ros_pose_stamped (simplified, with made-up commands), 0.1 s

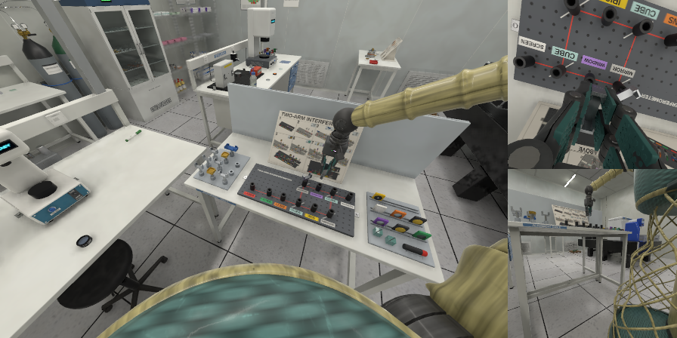R 622 -390 1028, 0 1 -100, 52 86 1, 15. Base. Camera 130 -11 1557, 70 -8 -71, -12 -99 0
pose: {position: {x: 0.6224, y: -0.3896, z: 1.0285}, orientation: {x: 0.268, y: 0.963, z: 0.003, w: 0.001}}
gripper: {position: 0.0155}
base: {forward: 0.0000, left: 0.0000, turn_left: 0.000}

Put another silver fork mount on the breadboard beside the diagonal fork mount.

pose: {position: {x: 0.6219, y: -0.3942, z: 1.0071}, orientation: {x: 0.261, y: 0.965, z: -0.001, w: 0.001}}
gripper: {position: 0.0000}
base: {forward: -0.0001, left: 0.0000, turn_left: 0.000}
